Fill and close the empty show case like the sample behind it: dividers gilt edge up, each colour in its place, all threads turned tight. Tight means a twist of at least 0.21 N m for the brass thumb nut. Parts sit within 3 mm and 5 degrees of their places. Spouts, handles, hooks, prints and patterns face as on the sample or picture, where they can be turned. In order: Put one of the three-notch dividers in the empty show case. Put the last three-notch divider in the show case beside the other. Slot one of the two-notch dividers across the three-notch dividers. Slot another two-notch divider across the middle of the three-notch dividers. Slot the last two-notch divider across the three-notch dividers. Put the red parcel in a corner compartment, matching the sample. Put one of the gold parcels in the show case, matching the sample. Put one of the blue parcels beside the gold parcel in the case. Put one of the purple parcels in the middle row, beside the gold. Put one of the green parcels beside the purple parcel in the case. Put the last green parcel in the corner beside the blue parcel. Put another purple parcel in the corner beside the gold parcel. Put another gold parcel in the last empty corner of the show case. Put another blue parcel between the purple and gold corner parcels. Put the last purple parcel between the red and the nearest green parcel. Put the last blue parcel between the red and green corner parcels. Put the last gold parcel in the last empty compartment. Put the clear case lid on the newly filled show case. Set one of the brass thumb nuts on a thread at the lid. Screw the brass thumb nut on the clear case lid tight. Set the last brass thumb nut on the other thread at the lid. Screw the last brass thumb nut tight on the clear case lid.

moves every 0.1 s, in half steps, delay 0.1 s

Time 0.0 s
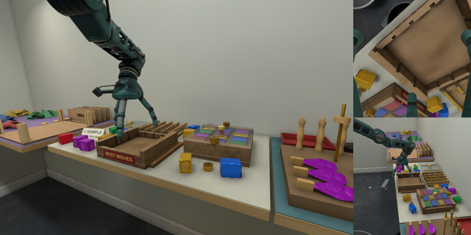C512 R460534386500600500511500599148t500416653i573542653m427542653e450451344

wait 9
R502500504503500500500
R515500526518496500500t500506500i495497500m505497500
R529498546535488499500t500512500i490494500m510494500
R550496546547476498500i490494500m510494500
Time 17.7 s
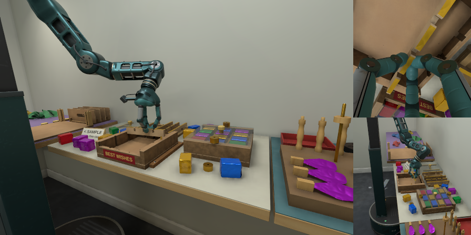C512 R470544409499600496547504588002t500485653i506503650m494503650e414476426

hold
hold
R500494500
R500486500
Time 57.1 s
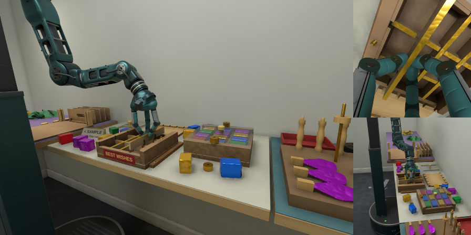C512 R470546398504600499413504548002t500485653i505503651m494503649e388487422

R498508499
R500506500
R500506500
R500508500
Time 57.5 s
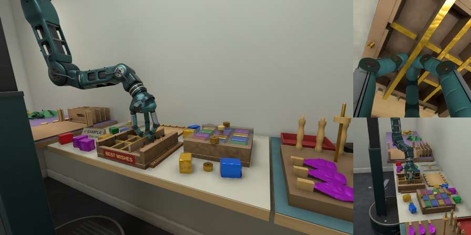C512 R470547398504600499413505549002t500485653i505503651m494503649e388487422

R500510500
R500510500
R500510500
R500510500
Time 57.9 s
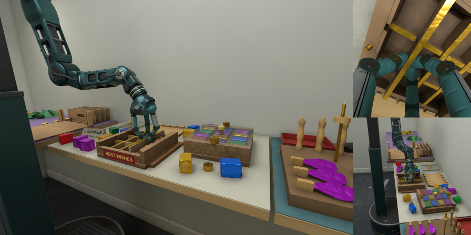C512 R470550398504600499413505549002t500485653i505503651m494503649e388487422

R500508500
R500506500
R500504500
R500504500
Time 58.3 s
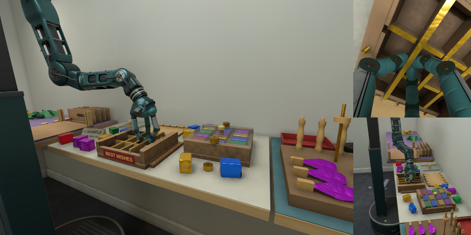C512 R470551398504600499413504549002t500485653i505503651m494503649e388487422

R500504500
R500504500
hold
hold
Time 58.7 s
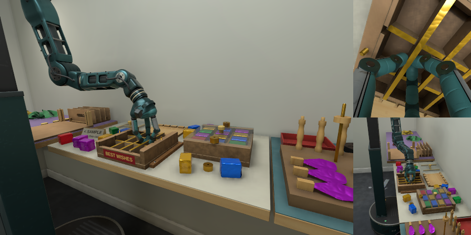C512 R470552398504600499413504549002t500485653i505503651m494503649e388487422

hold
R499506502
R499510502t500518491i481489486m516491489
Rt500506497i493496496m506497497
R500502500t500499500i501500500m499500500
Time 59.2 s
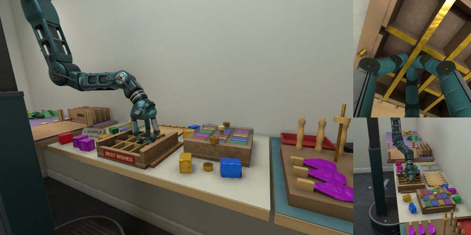C512 R470553398504600499413504549003t500484653i505503652m494503649e388487422

Rt500499500i501501500m499501500
Rt500499500i501501500m498501500
Rt500499499i502501499
Rt500496499i506503499m496503500
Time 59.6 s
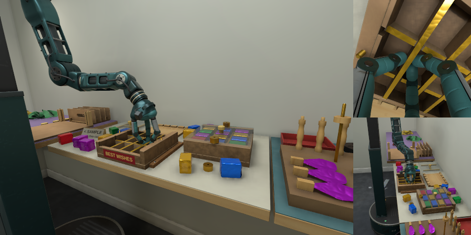C512 R470553398504600499413505549008t500481653i508504652m492505650e388487422

Rt500496499i510506500m493504502
Rt500497500m493504502
Rt500501500m495503502
R498498499t500503500i505503502m497502501
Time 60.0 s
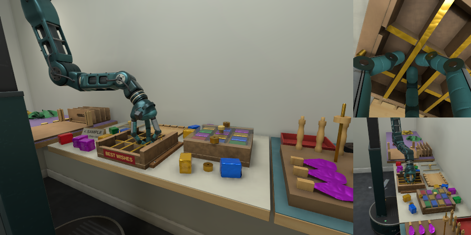C512 R470553398505600499413505549019t500478652i513508651m486508651e388487422

R499488502i505503502m497502501
R498474511502498501500i505503502
R496466541503492503500i502501501
R491464574502486504500t500497500i502501500m497502500
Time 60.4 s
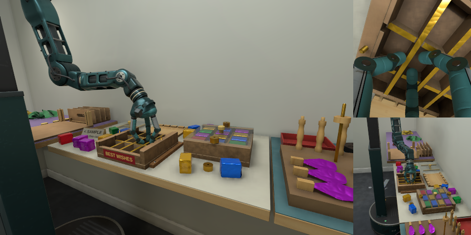C512 R470549400504600499412504548023t500481652i518511653m483510652e387487423

R484470598503480505500t500491500i506504500m492505500
R476478607505478507500t500486500i511506500m488507500
R469484608503478508500t500483500i515508500m485509500
R463488606502478510500t500482500i516509500m484509500
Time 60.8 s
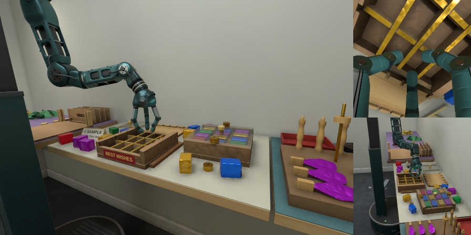C512 R464543424499600501405498532047t500467652i527516653m473516652e382488426

R453490603504478511500t500488500
R447490600503476508500
R440492596502476510500
R433494593502476510500
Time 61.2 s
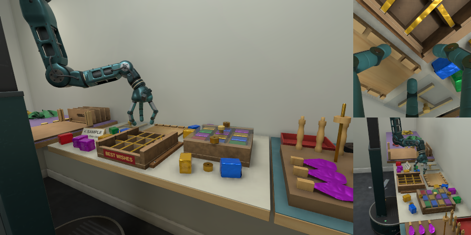C512 R455541443493600501402493517072t500456652i538522653m462522652e378488428

R425494586501476508500
R418494579499474510500
R411496571498474511500
R407496565496474510500
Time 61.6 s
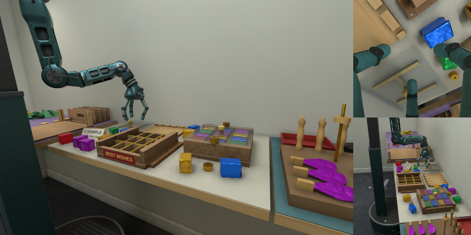C512 R435540463485599497401485496073t500455652i539522653m461522652e372489428

R400494557496474510500
R397494548496472510500
R392496536495472509500
R390494526493470508500
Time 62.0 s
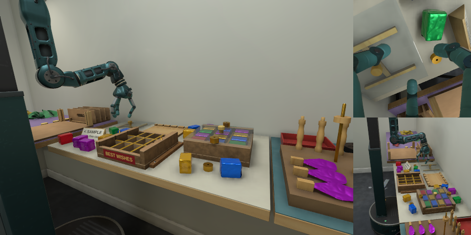C512 R413538473481598490405479477073t500455652i539522653m461522652e368489423

R388494514493470508500
R385494501492468506500
R386494488490466505500
R389492475489466504500
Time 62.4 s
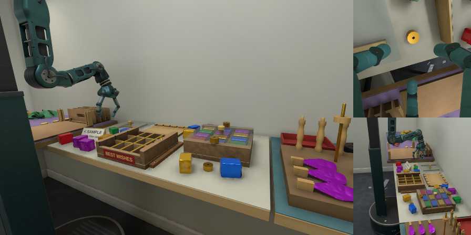C512 R391537474482596480412475459073t500455652i539522653m461522652e367488416

R395492459487464502500
R401492443489460501500
R413490427489458498500
R427490416490456494500
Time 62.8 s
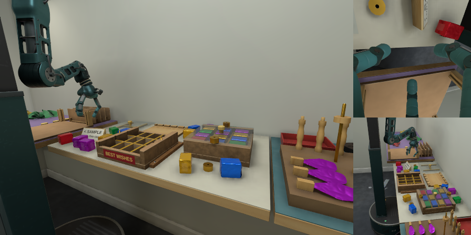C512 R369535464490594468427471438073t500455652i539522653m461522652e374486406

R451492413491456492500
R473492413492456491500
R493496420494458489500
R512502434498458487500
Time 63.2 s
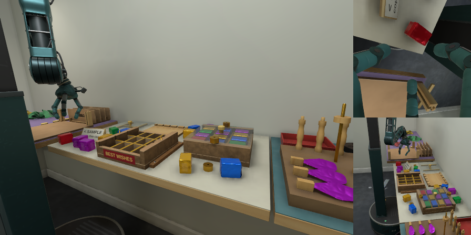C512 R361533445510592462449472419073t500455652i539522653m461522652e391483404

R524506444501460487500
R528510450502462489500
R526528464502468491500
R524544481501476493500
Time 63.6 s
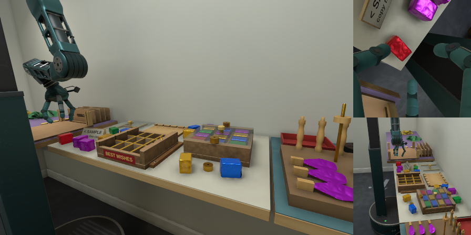C512 R367536433530591470474478406073t500455652i539522653m461522652e408479414

R515534492501486496500
hold
hold
hold
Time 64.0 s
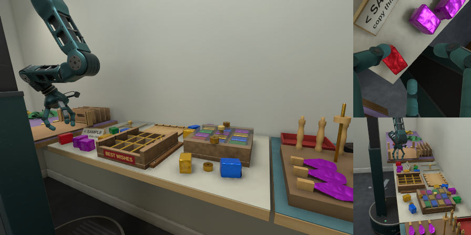C512 R369540432534590473480479404073t500455652i539522653m461522652e410478417

R499522502
R499542502
R499540502500502500500
R499530502t500502500i498499500m502499500
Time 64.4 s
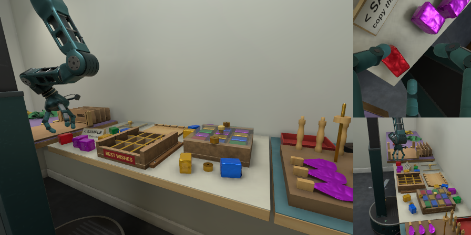C512 R369547432534590472479478405073t500455652i539522653m461522652e409479417

R499522502t500503500i496498500m504498500
R500518500t500502500i498499500m502499500
R500512500t500503499i496497499m504498499
Rt500501500i500500499m499500500
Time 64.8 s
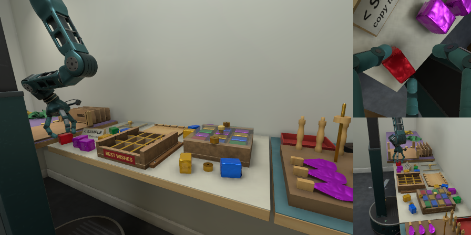C512 R369551432534590472479478405067t500458652i536521653m464521652e408479417

Rt500499500i501500500
Rt500502501i498499501m501499501
Rt500504500i496498500m504498500
Rt500505500m504498500
Rt500505500i495497500m504498500
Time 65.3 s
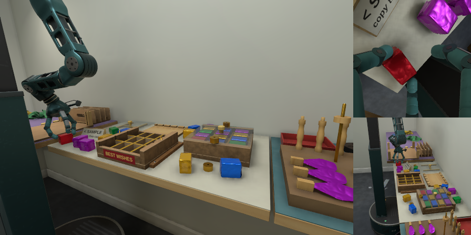C512 R369551432534590472479479405061t500461653i534519652m466520652e408479417

Rt500501500m500500501
Ri496498500
Rt500504499i496498499m506497499
Rt500509497i492495497m512493496
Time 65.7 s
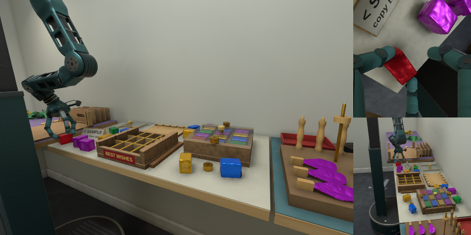C512 R369551432534590472479479405057t500462653i529517652m466519653e408479417

Rt500513496i489493495m516491494
Rt500512497m514492495
Rt500513497i493496498m515491495
Ri497498500
